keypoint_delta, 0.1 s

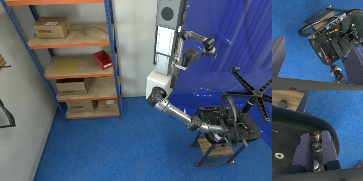R 758 1477 780, 0 100 0, -87 0 -50, 16. L 702 945 1372, 33 94 6, 78 -24 -58, 94. Base. Camera 1585, -1 72 70, 100 1 0

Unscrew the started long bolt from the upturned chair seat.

R499500500486500509514500491 L500500500 B500500500
